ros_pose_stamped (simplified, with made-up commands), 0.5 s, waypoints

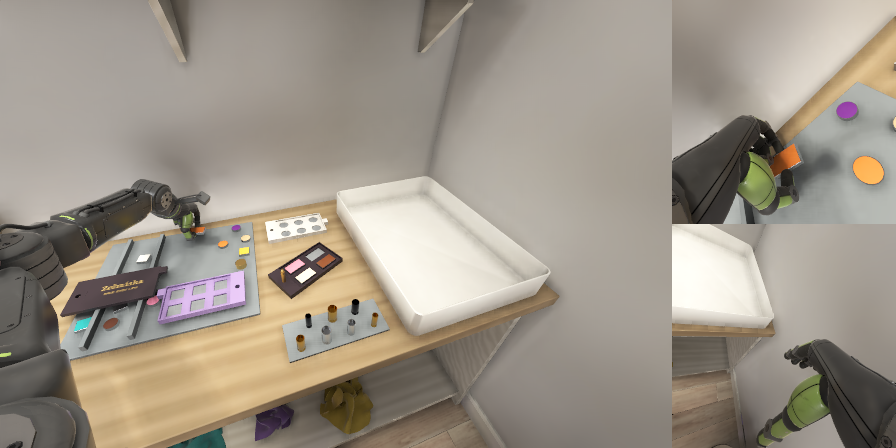R 379 -302 243, 0 0 -100, 100 0 0, 96, tips 15 -12 123, 21 106 124, 4 106 125, -13 107 122, -28 104 102. L 519 666 25, -1 1 -100, -85 -53 1, 13, tips 17 -27 106, 18 -66 108, 6 -44 69, -10 -40 61, -21 -40 55. Base. Camera 101 35 545, 73 31 -61, 39 -92 0
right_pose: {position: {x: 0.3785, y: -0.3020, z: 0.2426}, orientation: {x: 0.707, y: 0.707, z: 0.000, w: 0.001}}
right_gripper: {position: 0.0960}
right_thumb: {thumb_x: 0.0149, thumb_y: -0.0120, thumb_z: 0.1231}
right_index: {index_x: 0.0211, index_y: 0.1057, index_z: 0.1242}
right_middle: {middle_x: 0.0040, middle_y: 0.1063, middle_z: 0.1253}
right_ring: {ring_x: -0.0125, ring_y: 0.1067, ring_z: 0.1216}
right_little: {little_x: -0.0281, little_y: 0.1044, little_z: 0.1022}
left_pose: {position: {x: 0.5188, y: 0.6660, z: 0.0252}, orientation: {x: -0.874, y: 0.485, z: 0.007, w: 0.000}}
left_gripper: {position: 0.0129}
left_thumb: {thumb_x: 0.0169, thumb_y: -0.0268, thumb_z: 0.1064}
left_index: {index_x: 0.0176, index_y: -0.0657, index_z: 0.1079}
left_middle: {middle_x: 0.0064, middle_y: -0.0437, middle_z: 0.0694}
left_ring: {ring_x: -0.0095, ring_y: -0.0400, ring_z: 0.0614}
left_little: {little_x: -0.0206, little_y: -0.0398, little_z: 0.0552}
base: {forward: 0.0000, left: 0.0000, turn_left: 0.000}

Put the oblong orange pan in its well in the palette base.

right_pose: {position: {x: 0.3786, y: -0.3028, z: 0.2423}, orientation: {x: 0.707, y: 0.707, z: 0.001, w: 0.001}}
left_pose: {position: {x: 0.5480, y: 0.5203, z: 0.0320}, orientation: {x: -0.932, y: 0.362, z: 0.005, w: -0.002}}
left_gripper: {position: 0.0000}
left_thumb: {thumb_x: 0.0170, thumb_y: -0.0304, thumb_z: 0.1051}
left_index: {index_x: 0.0184, index_y: -0.0598, index_z: 0.1056}
left_middle: {middle_x: 0.0064, middle_y: -0.0437, middle_z: 0.0646}
left_ring: {ring_x: -0.0095, ring_y: -0.0409, ring_z: 0.0570}
left_little: {little_x: -0.0207, little_y: -0.0399, little_z: 0.0523}
base: {forward: -0.0001, left: 0.0001, turn_left: 0.000}
